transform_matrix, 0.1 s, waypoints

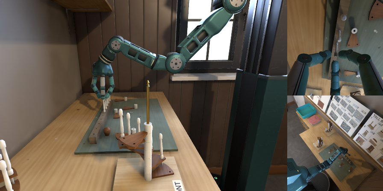R 638 33 119, 4 12 -99, -94 34 0, 20, tips 0 -19 153, 15 9 152, -15 9 152. Base. Camera 473 779 337, -3 -96 -28, -100 3 -1
matrix: -0.342 -0.939 0.041 0.638 -0.932 0.344 0.117 0.033 -0.124 0.001 -0.992 0.119; gripper: 0.020; thumb: 0.000 -0.019 0.153; index: 0.015 0.009 0.152; middle: -0.015 0.009 0.152
base: 0.000 0.000 0.000

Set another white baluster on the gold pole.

matrix: -0.336 -0.941 0.047 0.637 -0.933 0.340 0.120 0.034 -0.129 -0.003 -0.992 0.097; gripper: 0.019; thumb: 0.000 -0.017 0.152; index: 0.016 0.009 0.152; middle: -0.016 0.009 0.153
